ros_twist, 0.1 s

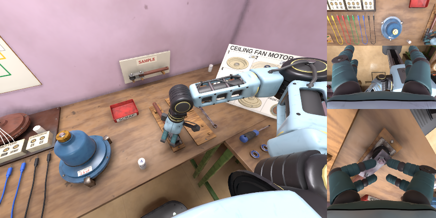R 366 -184 42, 6 6 -100, -68 73 1, 18, tips 19 -17 109, 19 17 109, -19 17 109, -19 -17 109. L 412 240 459, 0 0 -100, 0 -100 0, 112, tips 19 66 131, 19 -66 131, -19 -66 131, -19 66 131. Base. Head -25 47. Camera 125 -34 515, 62 -29 -73, -42 -91 0

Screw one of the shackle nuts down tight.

right_twist: {linear: {x: -0.043, y: 0.011, z: -0.002}, angular: {x: 0.04, y: 0.00, z: 2.26}}
right_gripper: {position: 0.018}
right_thumb: {thumb_x: 0.000, thumb_y: 0.000, thumb_z: 0.000}
right_index: {index_x: 0.000, index_y: 0.000, index_z: 0.000}
right_middle: {middle_x: 0.000, middle_y: 0.000, middle_z: 0.000}
right_ring: {ring_x: 0.000, ring_y: 0.000, ring_z: 0.000}
left_twist: {linear: {x: 0.000, y: 0.000, z: 0.000}, angular: {x: 0.00, y: 0.00, z: 0.00}}
left_gripper: {position: 0.112}
left_thumb: {thumb_x: 0.000, thumb_y: 0.000, thumb_z: 0.000}
left_index: {index_x: 0.000, index_y: 0.000, index_z: 0.000}
left_middle: {middle_x: 0.000, middle_y: 0.000, middle_z: 0.000}
left_ring: {ring_x: 0.000, ring_y: 0.000, ring_z: 0.000}
cmd_vel: {linear: {x: 0.000, y: 0.000}, angular: {z: 0.00}}
head: {pan: 0.00, tilt: 0.00}
